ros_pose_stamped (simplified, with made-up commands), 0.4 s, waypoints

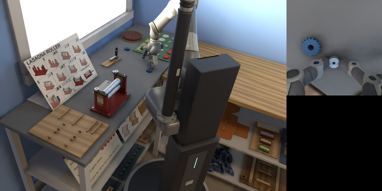R 626 -95 883, 0 0 -100, 99 -11 0, 18, tips 0 -23 175, 30 108 170, 0 19 178, -30 107 169. Base. Camera -822 657 1870, 71 -35 -62, -38 -92 8
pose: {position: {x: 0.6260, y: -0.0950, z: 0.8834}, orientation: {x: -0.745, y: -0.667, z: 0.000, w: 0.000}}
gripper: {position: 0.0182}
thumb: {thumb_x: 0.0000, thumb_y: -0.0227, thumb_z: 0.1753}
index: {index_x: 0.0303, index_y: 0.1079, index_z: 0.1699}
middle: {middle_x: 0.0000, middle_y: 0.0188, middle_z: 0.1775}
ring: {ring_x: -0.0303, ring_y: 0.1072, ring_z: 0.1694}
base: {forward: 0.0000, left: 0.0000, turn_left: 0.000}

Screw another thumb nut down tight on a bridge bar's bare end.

pose: {position: {x: 0.6159, y: -0.0828, z: 0.9124}, orientation: {x: -0.697, y: -0.717, z: 0.000, w: 0.000}}
gripper: {position: 0.0035}
thumb: {thumb_x: 0.0000, thumb_y: -0.0094, thumb_z: 0.1707}
index: {index_x: 0.0303, index_y: 0.0997, index_z: 0.1745}
middle: {middle_x: 0.0000, middle_y: -0.0014, middle_z: 0.1696}
ring: {ring_x: -0.0303, ring_y: 0.0945, ring_z: 0.1758}
base: {forward: 0.0001, left: 0.0000, turn_left: 0.001}
